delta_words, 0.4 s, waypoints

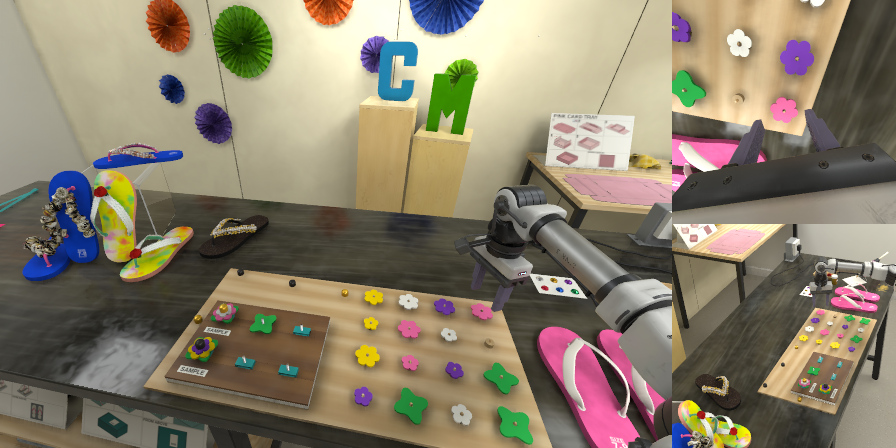R 330 478 478, 0 100 -1, -26 1 96, 57. Base. Camera 553, 0 53 85, 100 0 0

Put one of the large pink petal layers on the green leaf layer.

R right 2 down 45 ccw 2 tipright 1 B500500500
